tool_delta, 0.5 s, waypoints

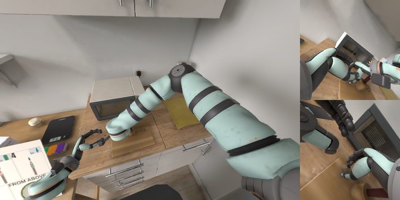R -170 504 301, -2 100 3, -47 -3 88, 30, tips 13 18 104, 20 60 105, 6 60 105. L -215 423 234, 84 7 54, 54 0 -84, 33, tips 13 -16 105, 17 -62 106, 4 -62 106. Base. Camera 673, 2 66 75, 100 -2 0

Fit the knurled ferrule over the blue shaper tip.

R500500500500500500482t501512500i499492499m498491498 L500500500500500500499t500500500i500500500m500500500
